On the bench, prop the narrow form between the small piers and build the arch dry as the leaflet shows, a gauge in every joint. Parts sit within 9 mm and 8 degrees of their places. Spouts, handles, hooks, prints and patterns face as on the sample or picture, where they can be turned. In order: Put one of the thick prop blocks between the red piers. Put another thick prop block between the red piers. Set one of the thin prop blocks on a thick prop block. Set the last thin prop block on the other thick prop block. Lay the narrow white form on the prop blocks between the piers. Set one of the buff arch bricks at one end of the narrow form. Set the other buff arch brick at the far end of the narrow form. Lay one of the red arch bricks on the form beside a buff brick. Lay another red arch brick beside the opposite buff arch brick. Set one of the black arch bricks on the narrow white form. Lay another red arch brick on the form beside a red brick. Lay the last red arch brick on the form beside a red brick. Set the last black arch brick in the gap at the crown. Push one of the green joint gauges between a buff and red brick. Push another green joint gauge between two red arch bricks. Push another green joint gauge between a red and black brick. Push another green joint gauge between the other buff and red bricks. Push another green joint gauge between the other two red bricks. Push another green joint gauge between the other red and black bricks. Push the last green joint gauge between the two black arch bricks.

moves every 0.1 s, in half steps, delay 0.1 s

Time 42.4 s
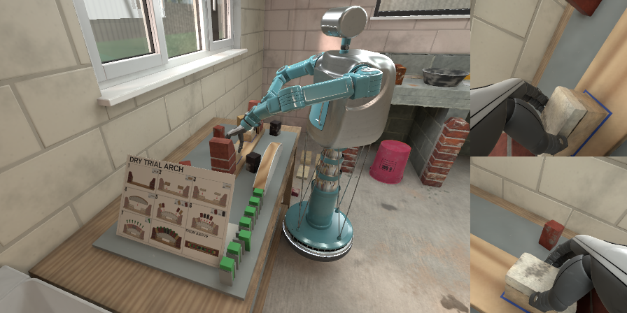C531 R522655592487593465406500534051t515513625i521579626m504579626e585589661 L496656522487592464594500465051t515486624i521420626m505420626e556575473

Ri500501500m501501500 Lt500501500i500498500m500498500
Rt499498500i500502500m500502500 Lt500501500i500498500m500498500
Rt499498500i500502500m500502500 Lt500501500i500498500m500497500
R500498500t500495500i500506500m500506500 L500498500t500506500i500495500m500495500
R500482500t500493500i500509500m500509500 L500482500t500508500i500492500m500492500
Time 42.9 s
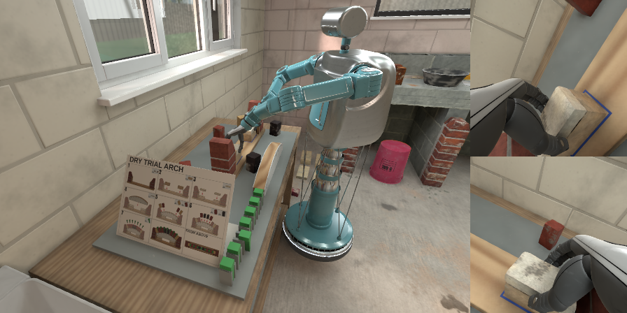C531 R522655592487593465406500534058t515509625i521583626m504583626e585589661 L497656522487592464594500465058t515489625i521417626m504416626e556575473

R498460500i500507500 L502462500t500503500i500498500m500499500
R493434505506506499500t500497500m500504500 L506434497502498500500t500501500i500499500m500499500e497454480
R486420511513512496500e477464498 L515416495506500499500e499440468
R471426523519518491500 L541420489508500497500e506442452
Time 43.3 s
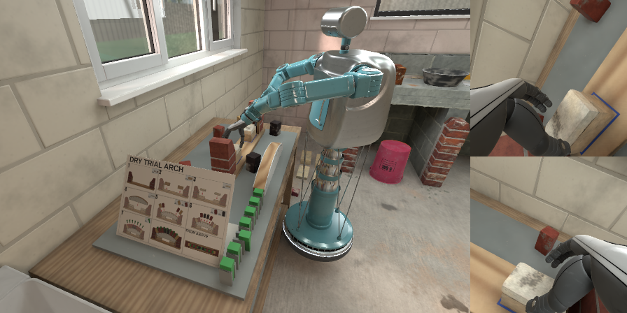C531 R520643593487594470408499539070t515504625i521589626m504590626e583584662 L498643521487593466594500465066t515493625i521413626m504413626e556566469

R457442536522522488500 L566436483510500496500e514450439
R449466545524524488500 L585460475509498494500
R447482547524524486500 L597476473511498494500
R451492549524526486500 L603486472511498494500
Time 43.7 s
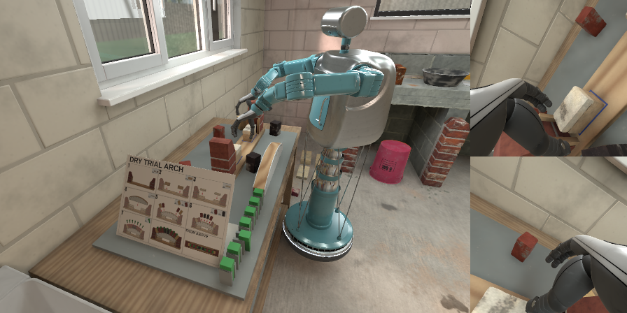C531 R511635603493599488416500554070t515504625i521589626m504590626e575579657 L515633517490596473594500466066t515494625i521413626m504413626e560559455

R456494550524526484500 L603488472511500494500e528494438
R466496552522524484500 L603496472511500494500e529496442
R475496557521524482500 L597506473511498494500e528508449
R486498561521524482500 L578532479509498494500e520526464
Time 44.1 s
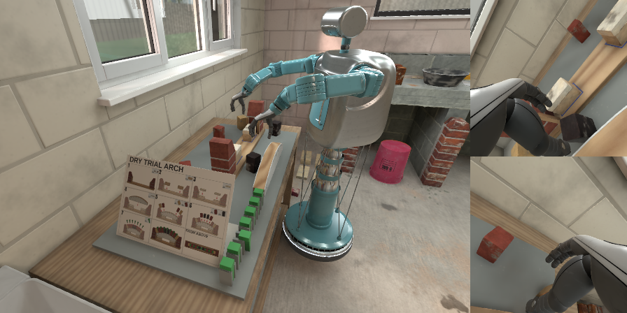C531 R504634615505600505427500569070t515504625i521589626m504590626e568578651 L537632511493598482594500466066t515494625i521413626m504413626e566559442

R496498561519524481500 L554554485508500497500
R507498564519526481500 L529556491504500497500
R513500567519526479500 L511546496502500498500
R520508568516524477500 L502526500
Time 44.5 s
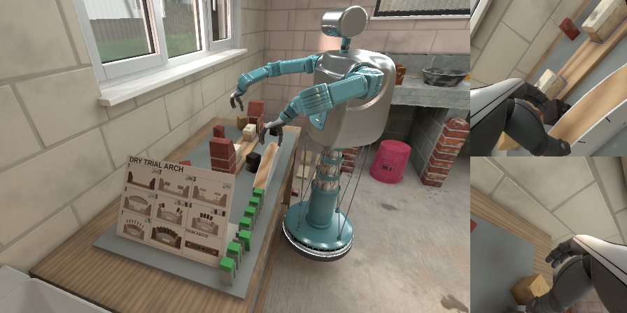C531 R505633629522596516441500581070t515504625i521589626m504590626e565577648 L545642509495599485594500466066t515494625i521413626m504413626e568567439

R522520567514524477500
R520540559515522479500 L500500502
R514556546511518482500e488518478
R506556525508512487500 L500500500
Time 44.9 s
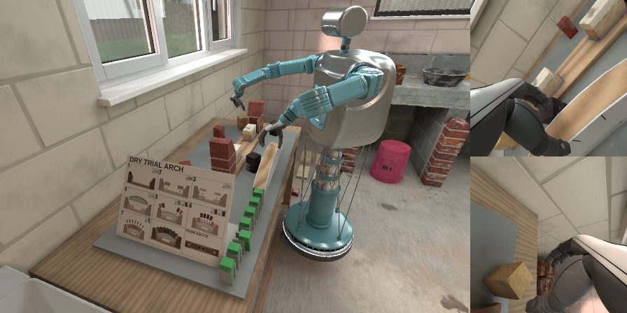C531 R510641642540590520455500590070t515504625i521589626m504590626e564579645 L545643509495599485594500466066t515494625i521413626m504413626e568568439

R502542510505508493500
R500524502
R500506500
hold
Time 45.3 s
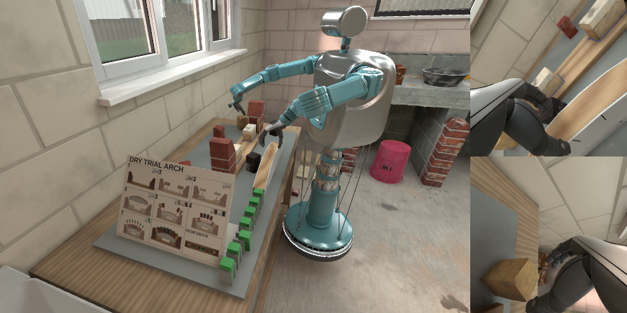C531 R510647644543588520459500591070t515504625i521589626m504590626e563582642 L545644509495599485594500466066t515494625i521413626m504413626e568568439

hold
R500514500 L500514500
R500532500 L500530500
R500550500500498500500 L500546500502500500500e499526506
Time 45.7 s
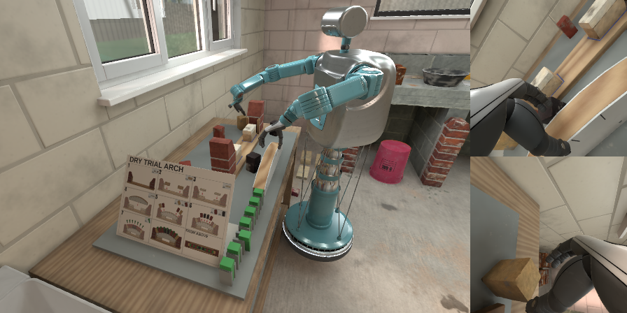C531 R510650644543588520459500591070t515504625i521589626m504590626e563584641 L545647509495599485594499466066t515494625i521413626m504413626e568570440

R498558500t500502500i500499500m500497500 L498554500t500498500i500501500m500503500e499532508
R500552500t500507500i500494500m500492500 L500548500t500492500i500507500m500508500e499530508
R500538500t500511500i500490500m500488500 L500534500t500489500i500511500m500512500
R500520500t500511500i500490500m500488500 L500518500t500489500i500511500m500512500
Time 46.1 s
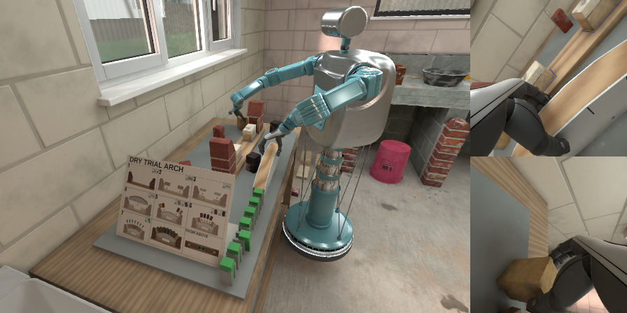C531 R510660644543588520458500591059t515510625i521584626m504583626e562589637 L545656509495599486594500466054t515488625i521419626m504419626e568576441

Rt500510499i500490499m500494499 Lt500501500i500502500m500501500
Rt500498500i500500499m500498499 Lt501486498i499507499m500504498
Rt501513499i500492499m500494498 Lt503470494i499517497m500509497
Rt502529494i499482497m500489497 Lt504459488i499525494m500514496
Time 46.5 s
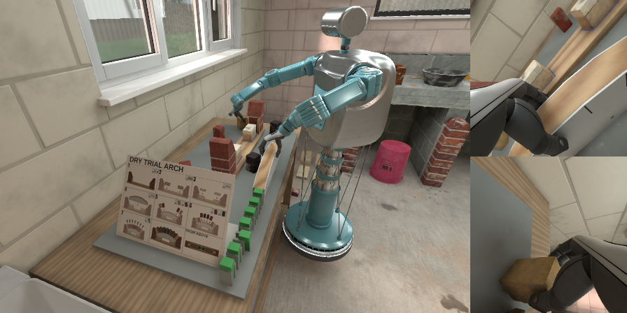C531 R510661644543588521458499591053t515512625i521580625m504580626e562589637 L545657509495599486594500466051t515487624i521421626m504421625e568576441

Rt504541489i499474495m500485496 Lm500514496
Rt503539489i499475494 Lt504459488i500527493m500517496
Rt503540488i499472493m500482495
Rt503539488 Lt504459487
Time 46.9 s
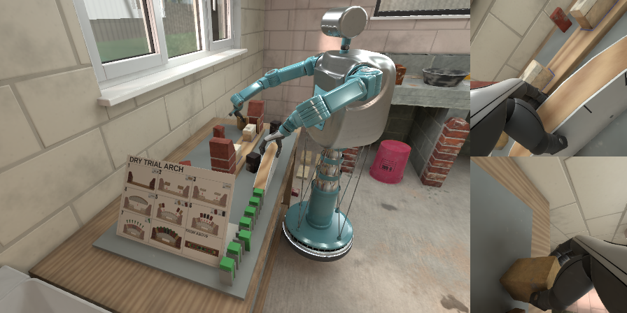C531 R510661644543588520458500591049t515515625i521579625m504579625e562589637 L545657509495599486594500466050t515486625i522422625m504421625e568576441

R500496500t503537489i500474494m501483496 L500498500t504460488
R500480500t503534490i500476494m501484496 L500484500t503462489i499525494m501515496
R500458500t502532492i500478496m501485497 L500462500t503463489i499524494
R500426500500500500500t501530493i499480496m500486497 L498428500t502464490i499523495m500514496
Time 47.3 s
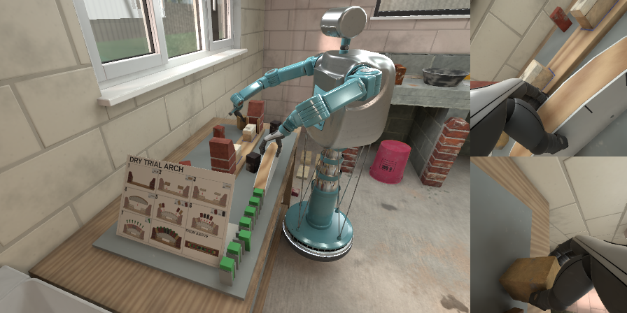C531 R510658644543588520458500591049t516514624i522578625m504579626e563587639 L545654509496599486594499466050t516486625i522422626m505421626e568575441

R500398500t500528494i499482497m500488497e501450528 L500394502t502466491i499522495e500434488
R500386500t500526495i499483497e501442528 L500382502t502467492i499521496m500513497e504424489
R500386500t500525495i499484497m500489497e502446522 L500384500t502468492e506424489
R500386500t500524495e501442518 L500388500i499520496e510426490
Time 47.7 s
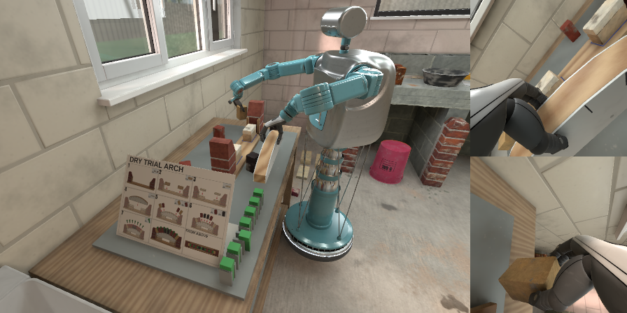C531 R510635644543588520458500591050t516513625i521578625m504578626e563577645 L545632509495599486594500466050t516486625i522421626m505421626e569561437

R500386500t500525495e498428512 L500394502e513430494
R502388500t500528494i499483497m500488497e497418507 L496414511e507444503
R502396500t500530493i499481496m500487497e501426504 L487442518e492464515
R500418500t500531493e500438498 L471484535e478488538
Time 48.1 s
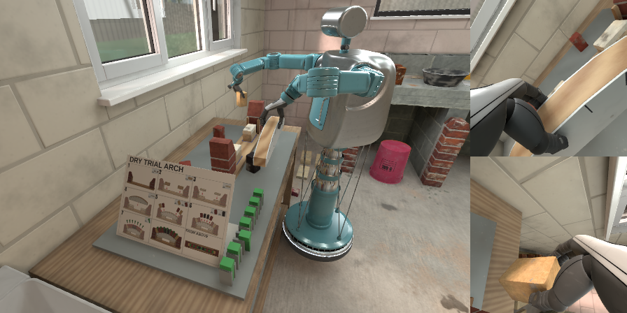C531 R510612644543588520458500591050t516513624i521578625m504578626e563561647 L543615511495599486594500466050t516486625i522421626m505421626e570549438

R500444500i500480496e501454496 L460518553e460510553
R498470500e499476496 L454536565e457524568
Re500494498 L454540565e461528569
L462530551e473522555
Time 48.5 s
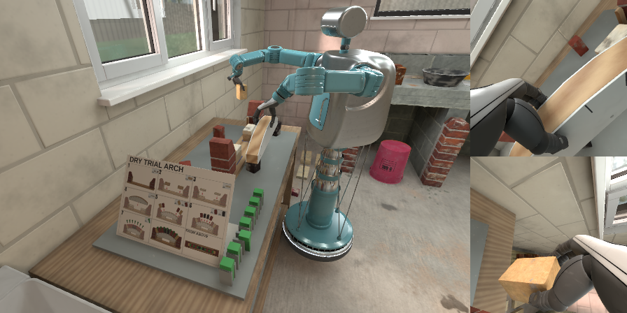C531 R510605644543588520458500591050t516513624i522578625m504578626e563555647 L534622524496599486594499466050t516486625i522421626m505421626e562554451

R502496498 L475520535e484516535
L489506516t501469493e493508517
Rt500530494i499481497 L497498505e497500509
Le500498502
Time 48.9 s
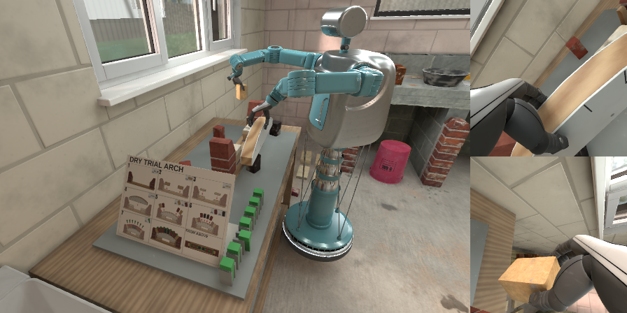C531 R510605644543588520458500591050t516513624i522578625m504578626e563555647 L530626528495599486594500466050t516486625i522421626m505421626e559556456

hold
hold
Rt499529494i499483497m500489497 Lt501467492
L502494500t501466491i499521495
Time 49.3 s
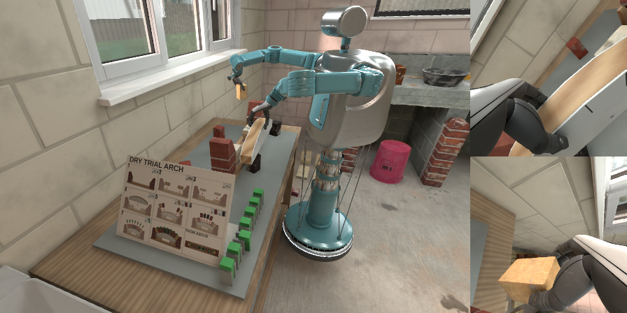C531 R510605644543588520458500591050t515513625i521578626m504578626e563555647 L530626528495599486594500466050t516486625i522422626m505421626e559556456

L502482502
L503464504
L505440515e501464508
L506422537e497452529
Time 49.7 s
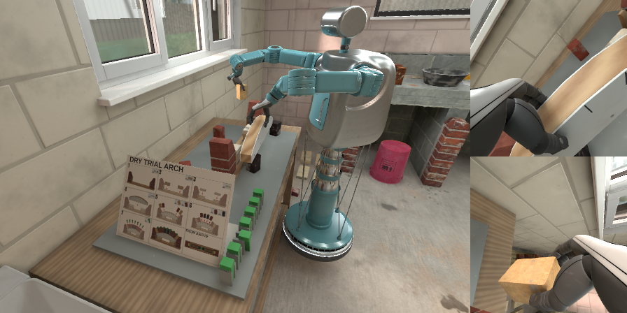C531 R510605644543588520458500591050t515513625i521578626m504578626e563555647 L531620529495599486594500466050t516486625i521422626m505421626e560553456

L507420566e491452552
L509438590502502500500e485466580
Rt500528494i500484497m501489497 L492454595e488480585
L463462583e491492577
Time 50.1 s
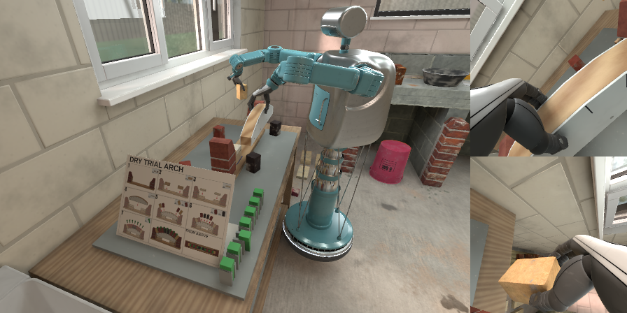C531 R510605644543588520458500591050t515513625i521578626m504578626e563555647 L531608546495599486594500465050t515486625i521422626m505421626e557546471

L433468560502500500500e496498560
L413478535e497504543
L414502517e495518531
Rt501529494i499483497 L432534507500502502500e494532523
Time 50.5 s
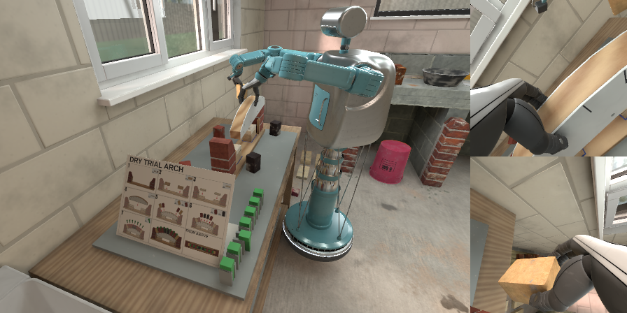C531 R510605644543588520458500591050t514513624i522578626m505578626e563555647 L515605556496599487594499466050t515486625i521422625m505421626e556548482

L460554503e494538513
L484552499e495534507
L498536498e498522498
Le500506498
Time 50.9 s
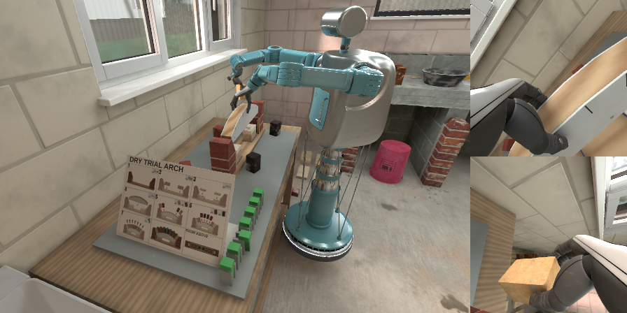C531 R510605644543588520458500591050t515513624i522578626m505578626e563555647 L509616557496599487594499465050t515486625i521422625m505421626e555555484

L502496500
hold
hold
L502508500498500500500
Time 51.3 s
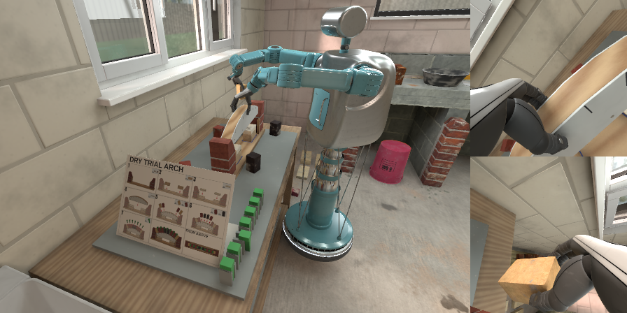C531 R510605644543588520458500591050t515513624i522578626m505578626e563555647 L509616557495599487594500465050t515486625i521422625m505421626e555555484

L502524500494500501500
L504540501492498503500
L502544500494498503500e498540512
L502534500e499544504
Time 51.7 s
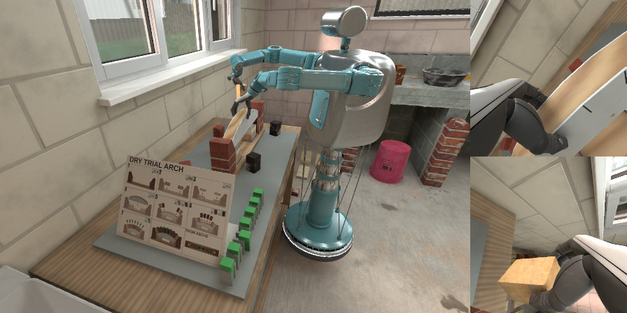C531 R510605644543588520458500591050t514513624i522578626m505578626e563555647 L509625557494598483594499465050t515486625i521422625m505421626e555561487

Rt502528494 L502520500498500500500e500534500
L502512500
L504514499
L502512498e502522498
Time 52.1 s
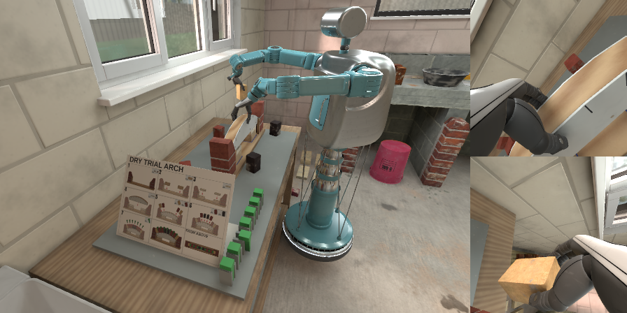C531 R510605644543588520458500591050t515513625i522578626m505578626e563555647 L509630557494598482594499465050t515486625i521422625m505421626e555567487

L500508500
L502502500
hold
Lt501465491i499522495m500514496
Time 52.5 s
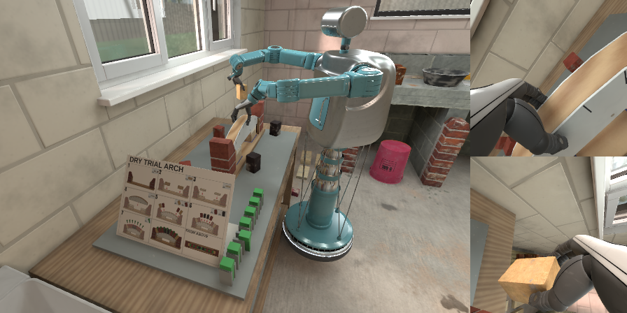C531 R510605644543588520458500591050t515513625i522578626m505578626e563555647 L509632557494598482594500465050t515486625i521422625m505421626e555570487

hold
R502494498 L502506498t501473494i499517497m500511497
R511490492498496502500 Lt500491499i500506499m500504499
R522484486497490505500e520486523 L502502498t500501500i500499500m500499500
R533476480495482509500e532470535 Li500498500m500498500
R542472475492476513500e543464539 Lt500501500i500498500m500498500
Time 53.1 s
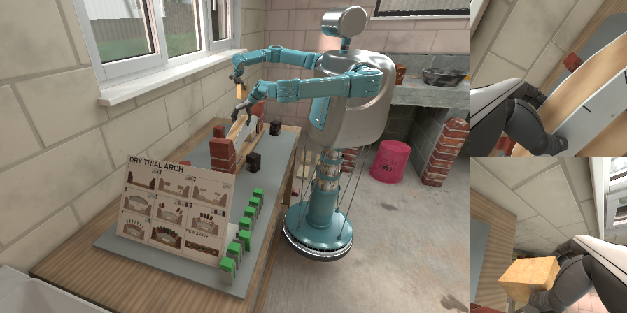C531 R513603642540589521453500588050t516513625i522578626m505578626e567552651 L509632557494598482594500465053t515489625i521421625m504420626e555570487

R546470472490472514500e552468546 Lt500501500i500498500m500497500
R542472475488470514500e554478546 Lt501506500i500495500m500495500
R541476477486468514500e554488542 Lt501510500i500490500m500490500
R539476477486468514500 L500498500t500507500m500493500
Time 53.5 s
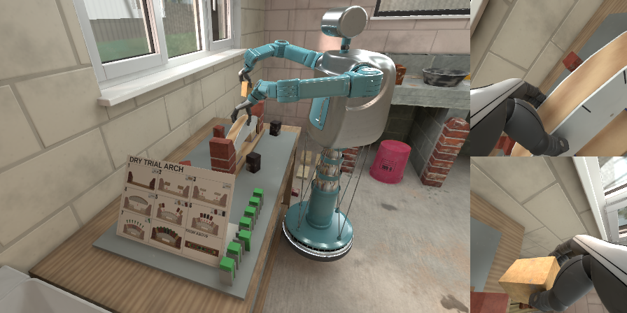C531 R522598636524595521435500576050t515513625i522578626m505578626e579547661 L509632556494598482594499465061t515492625i521417625m504416626e555570487

R539474479486470513500 L500486500t500503500i500496500
R537476480484470511500 L500468500
R534486474484470511500 L500446500t500499500
R531498470484468511500 L499430496500498500500
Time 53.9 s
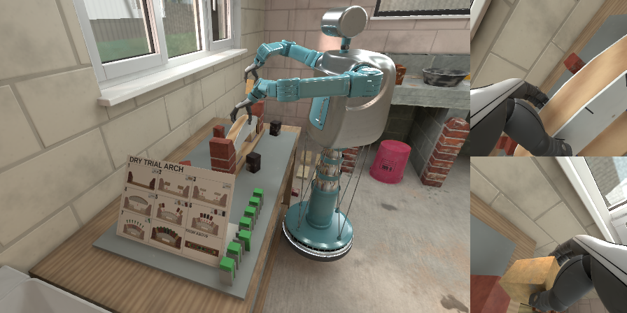C531 R529594631511598515419500559050t515513625i522578626m505578626e591550669 L509628557494598482594499465072t515497625i521410625m504410626e555567486

R521518466483468509500 L500432478500496500500
R510538464483470507500 L501440459498494500500
R498558462487478504500 L501452443498492500500
R491570461490486504500 L500464437498492500500
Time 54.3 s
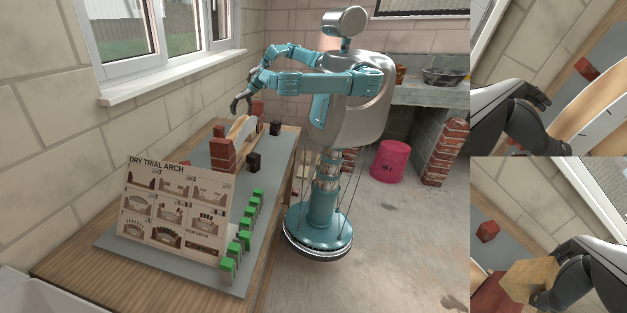C531 R533600624502600505408500539050t515513624i522578626m505578626e597555672 L509614551494598481595499469071t515496625i521410625m504410626e555560479

R490562467 L499474447e504478455
R492542477 L500484464500498500500
R496520489498500500500 L501492482500498500500
hold
